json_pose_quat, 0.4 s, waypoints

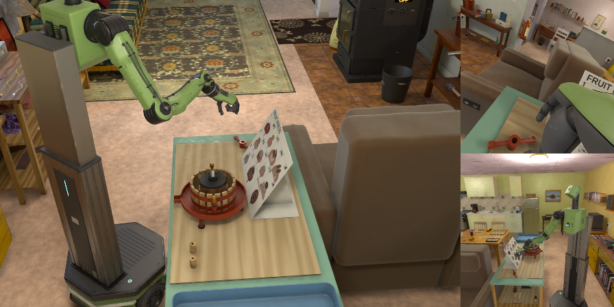R 478 -396 209, 17 6 -98, 58 -81 5, 33, tips 15 14 125, 15 80 126, 7 44 74, -10 40 66. Base. Camera -1052 -1535 1292, 66 49 -57, 59 -81 -1
{"arm": {"position": [0.478, -0.396, 0.209], "rotation": [0.001, -0.947, -0.307, -0.091], "gripper": 0.033, "thumb": [0.015, 0.014, 0.125], "index": [0.015, 0.080, 0.126], "middle": [0.007, 0.044, 0.074], "ring": [-0.010, 0.040, 0.066]}, "base": [0.000, 0.000, 0.000]}

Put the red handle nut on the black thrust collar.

{"arm": {"position": [0.528, -0.437, 0.080], "rotation": [-0.040, -0.879, -0.476, -0.008], "gripper": 0.034, "thumb": [0.016, 0.013, 0.125], "middle": [0.006, 0.044, 0.073]}, "base": [0.000, 0.000, 0.001]}
